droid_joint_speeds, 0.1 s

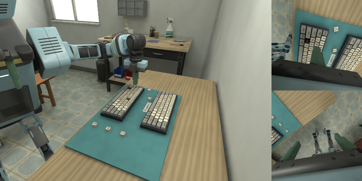R joints 146 8 -74 99 -63 104 -82, 364 25 263, 0 0 -100, 0 -100 0, 110. L joints -22 72 73 115 87 -110 122, 311 565 86, 0 1 -100, 92 39 0, 0. Torso joints 329. Base. Camera 812 57 441, -61 62 -50, 71 71 2

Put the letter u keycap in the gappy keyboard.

[0.00, 0.00, 0.00, 0.00, 0.00, 0.00, 0.00, 0.00, 0.03, 0.00, -0.02, 0.00, 0.00, -0.02, 0.01, 1.00, -0.001, 0.000, 0.000, 0.00]
